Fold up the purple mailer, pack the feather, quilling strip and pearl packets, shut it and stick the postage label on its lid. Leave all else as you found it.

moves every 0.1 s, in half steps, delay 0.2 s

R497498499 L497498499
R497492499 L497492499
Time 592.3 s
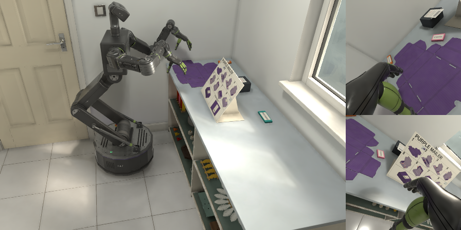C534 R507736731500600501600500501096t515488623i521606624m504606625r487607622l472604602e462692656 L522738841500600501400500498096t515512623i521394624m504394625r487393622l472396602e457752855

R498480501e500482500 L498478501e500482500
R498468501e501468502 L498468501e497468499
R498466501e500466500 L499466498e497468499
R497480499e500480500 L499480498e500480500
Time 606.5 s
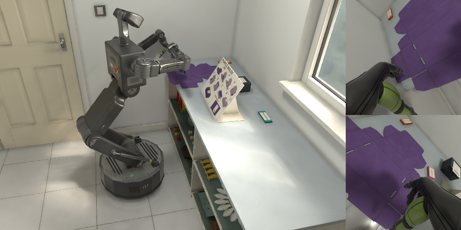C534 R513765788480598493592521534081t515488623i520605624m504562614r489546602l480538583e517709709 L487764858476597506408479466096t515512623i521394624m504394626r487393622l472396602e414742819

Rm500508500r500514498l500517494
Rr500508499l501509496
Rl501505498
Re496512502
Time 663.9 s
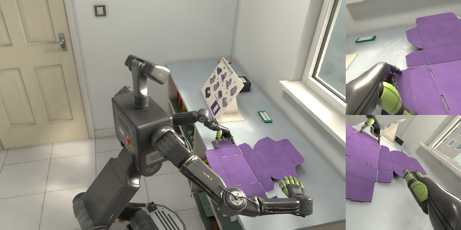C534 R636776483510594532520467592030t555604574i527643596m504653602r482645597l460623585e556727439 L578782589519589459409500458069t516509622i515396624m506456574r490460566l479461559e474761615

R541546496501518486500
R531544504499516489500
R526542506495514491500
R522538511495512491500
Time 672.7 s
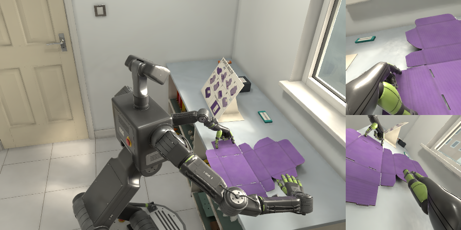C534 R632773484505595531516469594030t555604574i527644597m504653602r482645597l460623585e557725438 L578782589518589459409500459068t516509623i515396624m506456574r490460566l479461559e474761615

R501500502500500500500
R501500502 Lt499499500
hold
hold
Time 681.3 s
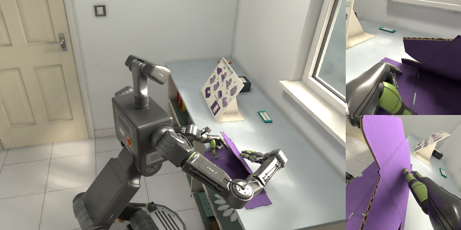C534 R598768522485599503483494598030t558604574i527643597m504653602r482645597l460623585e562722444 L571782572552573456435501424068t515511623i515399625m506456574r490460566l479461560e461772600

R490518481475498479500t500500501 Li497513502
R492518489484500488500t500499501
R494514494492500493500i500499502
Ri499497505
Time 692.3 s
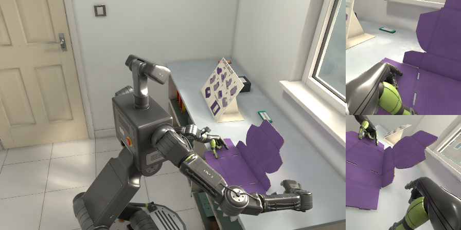C534 R628769486504596529511471595069t515490623i515604624m506544574r490540566l479539560e555720433 L571782572552573456435501424063t515507623i515402626m506456574r490460566l479461560e461772601

R425452551490488499500t500508501i500495501r500500499
R437464556490488499500t500503500i500497500
R451478561490488499500t500506501i500492501m500500499
R461490567489488497500t500517502i500481502m500500497r500500498l500500498
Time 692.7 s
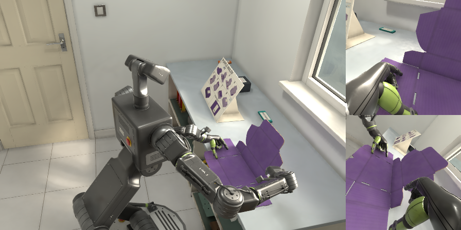C534 R610757494505598521504478598061t516495625i516599626m506544574r490540566l479539560e548707423 L570782572552573456435501424063t515507623i515402626m506456574r490460566l479461560e461772601

R463498570487488498500t500502500i500497500m500500501r500501500l501500500
R460502569487488498500t500511500i500489500m500500499r500501499l500500499
R456508569487488498500t500494498i500506498m500500502r500500501l500500501
R450514568487488498500t500496499i500502499m500500501e527524533
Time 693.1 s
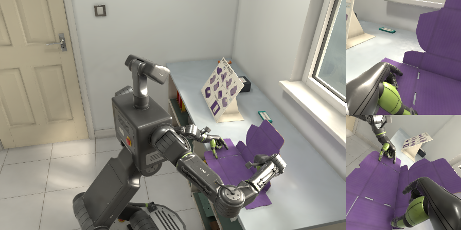C534 R600755508505599513494487599043t515507626i515586627m506544573r490540565l479539558e550710426 L570782572552573457435501424063t515507623i515402626m506456574r490460566l479461560e461772601

R444522564489488497500t500497499
R443532558489488497500t500506500i500492500m500500499r500500499l500500499
R469554539493492499500t500501500i499500500m500500499r500500501l501500500
R504574520t500506500i500493500r499500500
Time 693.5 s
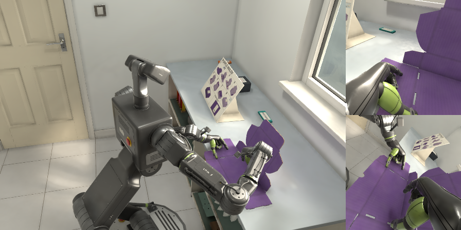C534 R590758522506600504485497599048t516503625i515589626m506544574r490540566l479539559e556716433 L570782572552573457435501424063t515507623i515402626m506456574r490460566l479461560e461772601

R518578508t500498499i500504499m500500501r500500501l500500501
R516570505
R509556504i500505500
R504542503
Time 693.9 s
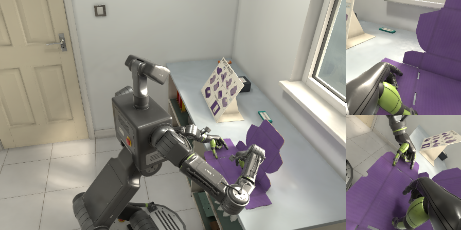C534 R588773527506600501482500598040t516508625i515583626m506544574r490540566l479539559e558724439 L571782572552573457435501424063t515507623i515402626m506456574r490460566l479461560e461772600

R501524502
hold
Rt499500501
Ri499502500
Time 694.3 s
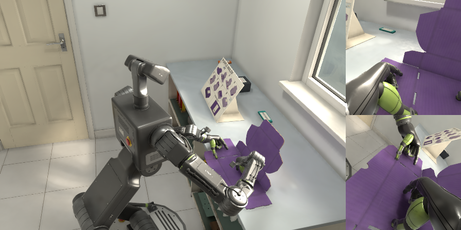C534 R589780528506600502482499598046t515505624i515587625m506544574r490540566l478539560e557727440 L570782572552573457435501424062t515506623i515403626m506456574r490460566l479461560e461772600

R501518497
Ri499503500
L497516499
R502520499 L497500499
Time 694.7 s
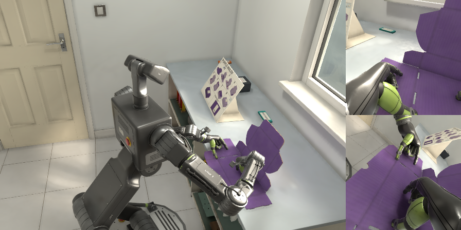C534 R589780528507600502482500598046t515505625i515587626m506544574r490540566l478539560e557727440 L570782572552573457435501424062t515506624i515403626m506456574r490460566l479461560e461772600

R502522499i500504500 L496484497503502505500
L493472490509506500500i499506501
L491464482516510496500t503499502i501497501
Rt499501499i499505499 L484468475525514496500t504500501i502491499e506494511
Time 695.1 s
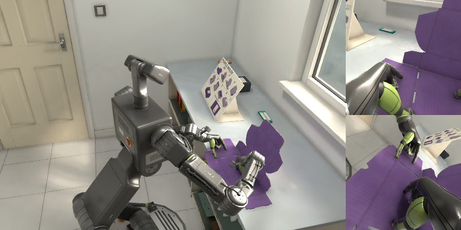C534 R589780528507600502482499598046t516504625i515587626m506544574r490540566l478539560e557727440 L569779571551575458434502425056t510504623i512412627m506456574r490460566l479461560e462772600

L478472467532516492500t504498501e504494512
Ri499506499 L474476464535518490500t502489501i501504500m500500499r500500499l500500499
R501522497 L473478462535520490500t501497499i501501499m500501500r500499500
L477480465534518491500t501499499i501501499
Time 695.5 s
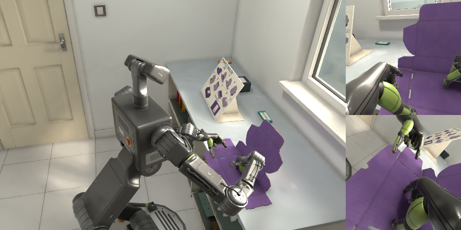C534 R589781528506600502482499598046t516504624i515587625m506544574r490540566l478539560e557727440 L565773565551580469427521434058t514503625i514404626m506456574r490460566l479461560e463771602

L478486468530516493500t500493500i500507500m500500499r500500499
Rt499501501 L479492470527516495500t500498500i500502500m500499500r500500501l500500501
Rt498501501 L480496475524514494500t500490500i500509500m500500499r500500499l500500499
Ri499506500 L481500478524512494500t500500499i500500499m500500501r500500501l500500501
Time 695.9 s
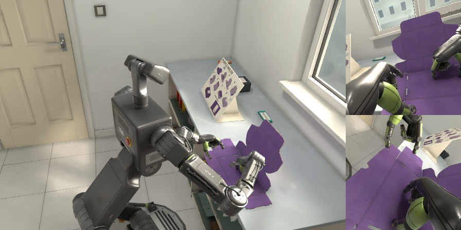C534 R589781528506600502482499598046t515505624i515588625m506544574r490540566l478539560e557727440 L559769557553583482422540452047t515495625i515411626m506457574r490460565l479461559e463771602

L483502477522512495500t500490500i500509500m500500499r500500499l500500499e502498508
Ri499503500 L483502477522512495500t500501500i500501500m500500501r500500501l500500501
Ri499503500 L483502477522512495500t500501500
Rt497501500i499502500 L483502477522512495500t500501500i500499500
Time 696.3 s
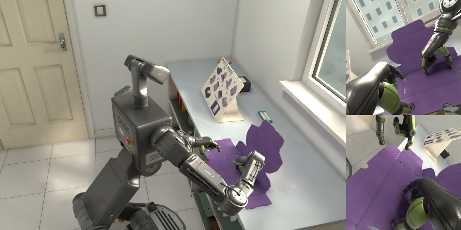C534 R589780528507600501482500598047t516505624i515590625m506544574r490540566l478539560e557727441 L555769552556583493420551468037t515489625i515417626m506456573r490460565l478461559e463771603

Rt498501500 L483502477521512493500t500496500i500503500
Ri500502500 L483502477520512494500t501490499i501510499m500500499r500500499l501500499
L485506481516510496500t500497500i500504500m499500500r499500500l501500500
Rt499501501i500501501 L491510484511506499500t500496500i500504500m500500499
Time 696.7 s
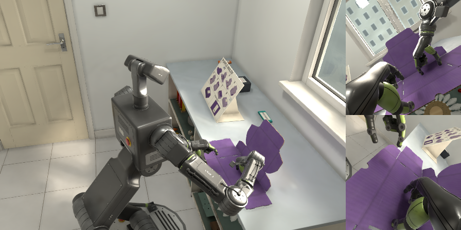C534 R589780528507600501482500598047t515505624i514590625m506544574r490540566l478539560e557727441 L550769547560580502421559485036t515488625i515419626m506456574r490460566l478461560e463771604

L495514487506504499500t500487498i501513498m500500497r500500498l500500498
Rt500502500i501501500 L499516489t500497500i500505500m501500500r501500500l500500499
Rt500506500i501497500m500500499r500500499 L500518491t501488498i501513497m500500499r500500498l500500498e501500497
Rt500517500i501485500m500500497r500500497l501500498 L501518490t500502501i499496501m500500502r500500501l500500501
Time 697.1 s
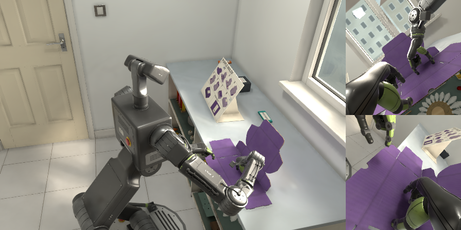C534 R589780528507600502482499598047t516505625i514589626m506544574r490540566l478539560e557727441 L548771543561579505422562493019t515477623i516431625m506456572r490460565l479461559e462771603

Rt501528497i502473498 L501518493
Rt500526498i501476499m500500497r500500497l501500497 L499512494t499505501
Rt500517498i501483498m500500497r500500497
Rt500498501i501496500m500500497r500500497l501500497
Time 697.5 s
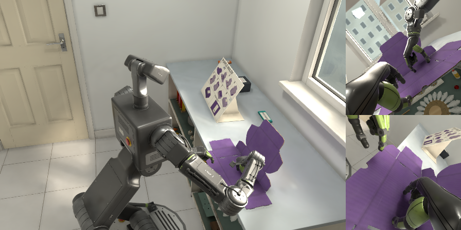C534 R590780528507600502482499598031t516516624i515580626m506544572r490540564l479539558e557727441 L548775541561579505422562493020t515478624i515429625m506457574r490460566l478461559e461771602

Rt500489501i501502500m500500497r500500497
Rt499487502i500505501m500500497r500500497l500500498
Rt499484502i500506501m500500497l500501498
Rt499484502i500507501m500501498r499501499
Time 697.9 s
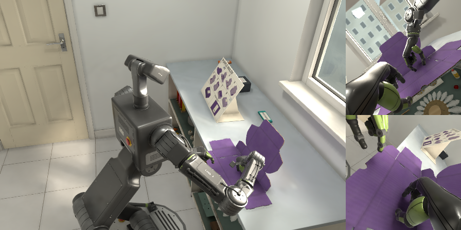C534 R590780529507600503482498598019t516526623i515576625m506544568r491540560l480539555e557728441 L548775541561579505422562493022t515479624i515428626m506457574r490460566l478461559e461772601

Rt499484501i500508500m500500501r499502500l500501500 L503500501
Rt499484501i500508500m500500502r500501502l500500502
Ri500509500m500500503r500500503
Rt500486501m500500503r500500503l500500502
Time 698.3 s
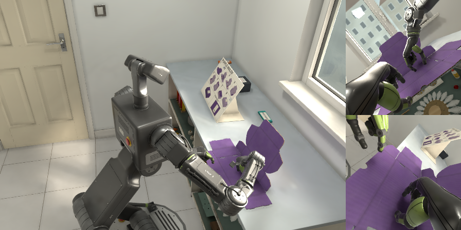C534 R590780529507600503482498598024t516522623i515578625m506544566r490541559l479540553e557727440 L548775541561579505422562493022t515479624i515428626m506457574r490460566l478461559e461772601

Rt500486501m500500503l500500502
Rr500500502 L502506504t500496499i500504499
Ri500509500m500500502l501499502 L500516504t501489498i501510498m500500498r500500498l500500499
Rr500500502 L498522505501502502500t500498500i500502500m499500500r499500500l501500500
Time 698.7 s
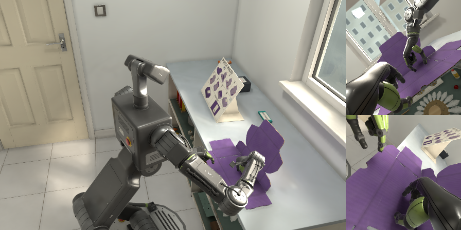C534 R590780529507600502482499598027t515519623i515578625m506544570r490541562l478540556e557727441 L548775540561579505422562493022t515479624i515428626m506457574r490460566l478461559e461772601

L500524504t501486497i502513497m500500499r500500499l501500499
Rm500500501 L507526505t499501501i499499501m500500501r500500501l500500501
L515532508500500500500t501491498i501510498m500500499r500500499l500500499
L525526509t500505501i499496501m500500501r500500501l500500501
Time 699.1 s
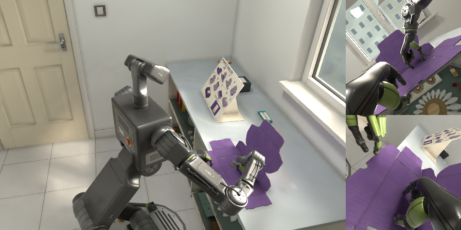C534 R590780529507600502482499598030t515518623i515582625m506544572r490541564l479539558e557727441 L548780541561579505421561494005t516468622i517439624m506457573r490460565l479461559e460772602

L533514510t500505501i499495501e519494506
L530500509t499507502
L523486506i499495501
L515474503
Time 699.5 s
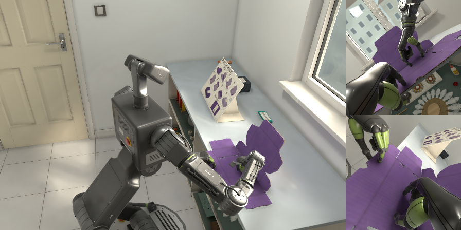C534 R590780529507600502482499598030t515518623i515582625m506544572r490541564l479539558e557727441 L553784543561579505421561494011t516471624i516435625m506457574r490460566l479461560e461771603

L509462504i499500500
L509456504i500501500
L516456505t500495499
L523460506t500493499e530488504
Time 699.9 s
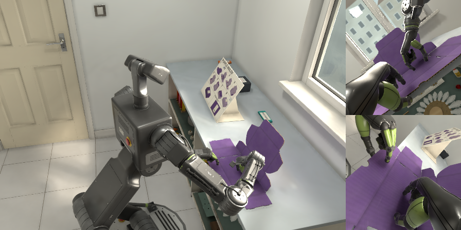C534 R590780529507600502482499598030t515518623i515582625m506544572r490541564l479539558e557727441 L556779544561579505421561494019t515478625i515433625m506457574r490460566l479461560e464770603

L527462508t500491499
L533468510t500490498
L541476512t500488498
L543484513t500487498
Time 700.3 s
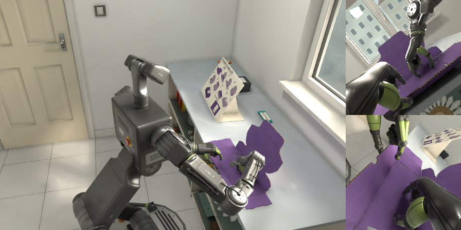C534 R590780529507600502482499598030t515518623i515582625m506544572r490541564l479539558e557727441 L560771545561579505421561494020t515480625i515433625m506457574r490460566l479461560e470768603

L546492514t500487498
L543502513
L541508512t500489498e521488505
L535510511
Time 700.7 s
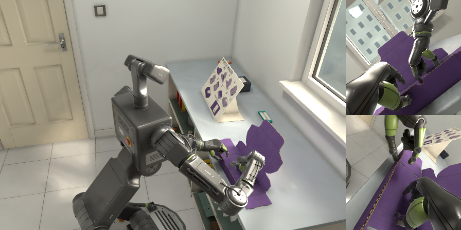C534 R590780529507600502482499598030t515518623i515582625m506544572r490541564l479539558e557727441 L569768547561579505421561494015t515474625i515433625m506457574r490460566l479461560e476766603

L533514510t501491497
L523514508
L513510507
Lt500498500
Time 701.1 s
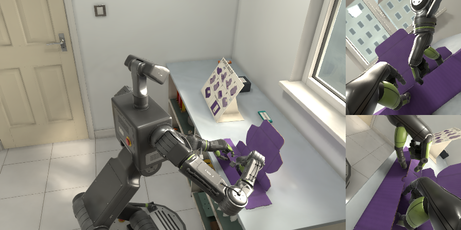C534 R590780529507600502482499598030t515518623i515582625m506544572r490541564l479539558e557727441 L576770548561579505421561494009t515469623i515433625m506457574r490460566l479461560e479764603

Lt500499500
Lt500500501
Lt500501501
Lt500502501
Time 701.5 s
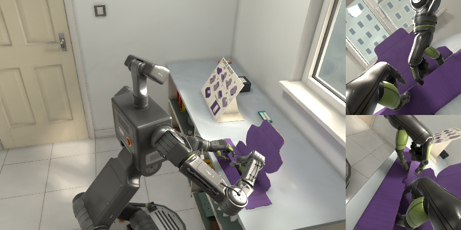C534 R590780529507600502482499598030t515518623i515582625m506544572r490541564l479539558e557727441 L576770549561579505421561494008t515468623i515433625m506457574r490460566l479461560e479764603

Lt500503501
Lt499504501
Lt499504501
Lt499505501
L488502499t499506501
L465492494
L447492490t499505500
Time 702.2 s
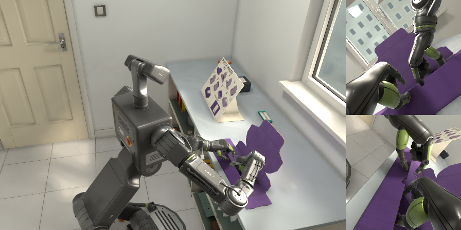C534 R590780529507600502482499598030t515518623i515582625m506544572r490541564l479539558e557727441 L577769549561579505421562494010t515470624i515433625m506457574r490460566l479461560e480763603

L441498487e471514502
L440500485e471512502
L442494486t501499500
L448484487t501498500
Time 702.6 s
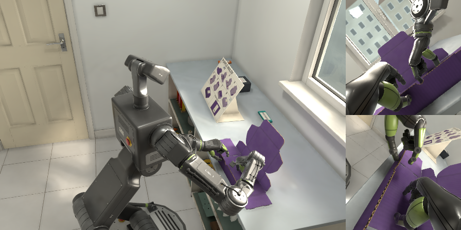C534 R590780529507600502482499598030t516518623i515582625m506544572r490541564l479539558e557727441 L566768546561579505421561494016t514476624i515433625m506457574r490460566l479461560e475766603

L450472488t501497500
L464472492t500498500
L485486497
hold
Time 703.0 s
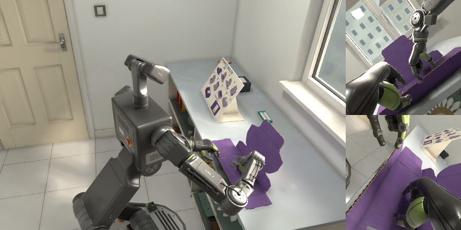C534 R590780529507600502482499598030t516518623i515582625m506544572r490541564l479539558e557727441 L554764543561579505421561494015t515474624i515433625m506457574r490460566l479461560e469769602

hold
L510494515493498504500t500503500i500497500
L518488529486494508500t500505500i500495500
L519488535484492509500e511492512
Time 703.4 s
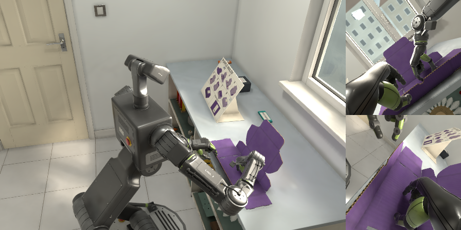C534 R590780529507600502482499598030t515518623i515582625m506544572r490541564l479539558e557727441 L552762543561579505421561494014t515473624i515433625m506457574r490460566l479461560e469769602

L519488535485492510500t500505500i499495500
L519486535485494510500t500504500
L518488533484494509500t500505500i500495500
L519488535484492509500t500504500
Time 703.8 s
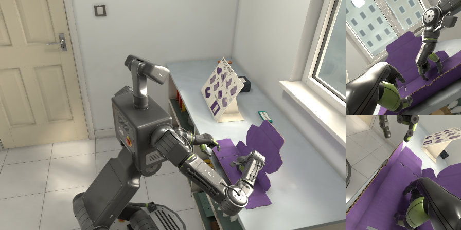C534 R590780529507600502482499598030t515518623i515582625m506544572r490541564l479539558e557727441 L555760549556583499418555484022t515478624i515428626m506457574r490460566l479461560e471768604

L521488534484492509500t500504500i500496500
L521488534484492509500t500504500i500496500
L519490535485492510500t500505500i500495500
L518492533485494510500t500504500i500496500
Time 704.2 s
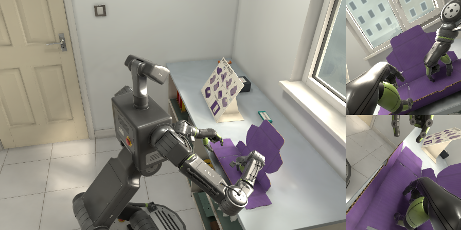C534 R590780529507600502482499598030t516518623i515582625m506544572r490541564l479539558e557727441 L559758556550586491416547473029t515484624i515423626m506457574r490460566l479461560e472766606

L520494533484494509500t500505500i500496500e508490511
L519498535484492509500t500504500i500496500e507490512
L519500535484492509500t500505500i500495500
L518504533485492510500t501504500i500496500
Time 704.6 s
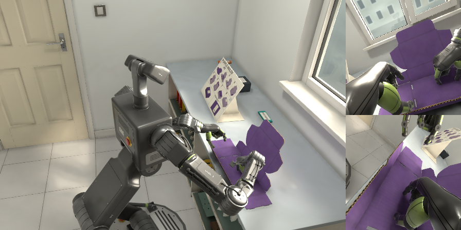C534 R590780529507600502482499598030t516518623i515582625m506544572r490541564l479539558e557727441 L563756563545588483414537464037t515489624i515417626m506457574r490460566l479461560e474765607

L518508533485492510500t501506500i500495500e507488521
L520508533484494509500e508478536
R497518495 L519508535484494509500t500505500i500495500e506476537
R495490491 L519508535484492509500e504484525
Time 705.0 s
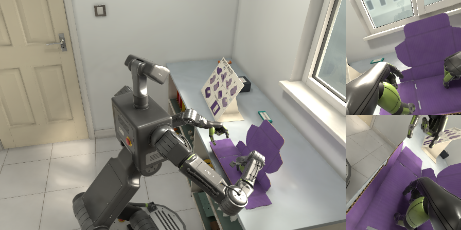C534 R590780529507600502482499598030t516518623i515582625m506544572r490541564l479539558e557727441 L567757570539588475415525455046t515495625i515411626m506457574r490460566l479461560e475763610

R492458486 L519508535484492509500t500505500i500495500
R495424487m500500502r500500502l500500502 L515506533484494509500
R498412483502500499500t500495500i500504500 L514506534484494509500t500505500i500495500
R506426481505502502500l500500501 L512506535484492509500i500497500
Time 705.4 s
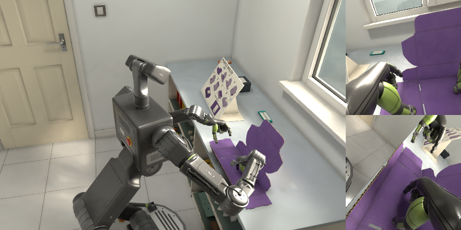C534 R589777527506600501482500598043t515508624i515587625m506544572r490541564l479539558e557725439 L571759577535587466416514448054t515500625i515406626m506457574r490460566l479461560e476759616

R518450479508504502500t500496500i500504500 L513512532486492508500
R531470477511506503500t500496500i500503500 L508538519491496505500
R534482475512508505500t500495500i500505500 L498564505
R534488475512508505500 L493572499
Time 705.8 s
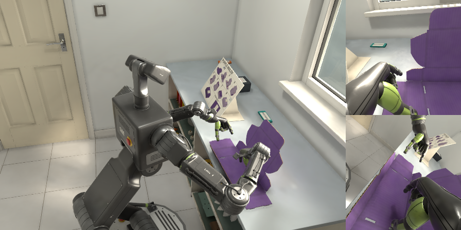C534 R591762523506600505484496599049t515503624i515591625m506544574r490541566l479539560e556719435 L574761584531585458418501443062t515505624i515401626m506457574r490460566l479461560e477758617

R532488476513508502500t500495500i500504500 L493564499
R534488475513508502500i500503500 L493548499
R534488475513508502500t500495500i500504500 L494536501
R534488475511508503500i500503500e497492495 L496532500
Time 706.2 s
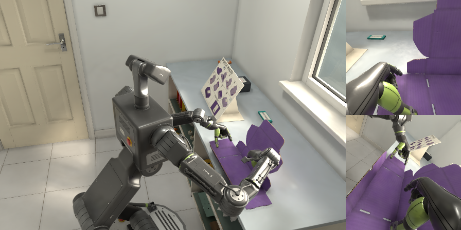C534 R599759518503599514490486599058t515497624i515596625m506544574r490541566l479539560e554717432 L574776584530585457418500442062t515505625i515401626m506457574r490460566l479461560e471763615

R534486475512508505500t500496499i500504499 L495528498
R534486475514508504500 L495520498
R535490477513506502500t500496499i501504499
R540494476511506503500i500503499 Lt497500500
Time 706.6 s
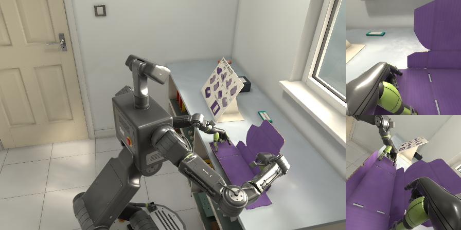C534 R607756512501597523496477597065t515492624i515601625m506544574r490541566l479539560e554716431 L574781584532584457418501442062t517506624i516401626m506457574r490460566l479461560e468764614

R548496474509508504500t500499500i500501500 Lt496500500
R563502473505508502500t500499500i500501500 Li498501500
R575510471504510500500
R586516470502510499500
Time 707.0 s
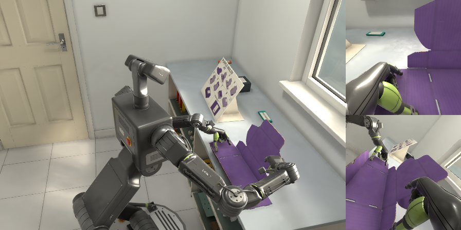C534 R616754507500595532502468595071t515488623i515605624m506544574r490541566l479539560e554718432 L574782585532584456418501443062t517506625i516401626m506457574r490460566l479461560e468764614

R590520470499508498500 Lt497495501i499506501m500500499r500500499l500500499
R557512483498504501500 Lt498490502i499510502m500500497r500500497l501500497
R518504495 Lt498489502i499511502
R502498499497502499500 Li499511502m500500497r500500497l501499497
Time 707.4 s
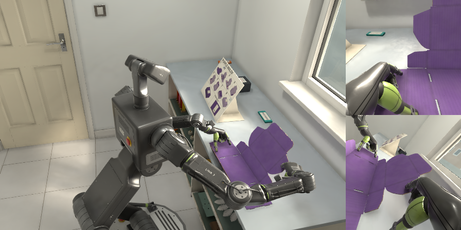C534 R634758499503594535508465593073t515487623i515606624m506544574r490541566l479539560e563722445 L574782585532584457418501443062t517506625i516401626m506457574r490460566l479461560e468764614

Lt498485502i499514502m500500497r500500497l501500497
Lt498484502i499516502m500500497r500500497l500500498
R499500498 Lm500500497r500500497l500500498
R500502479 Li499514502m500500497r500499497l500500498
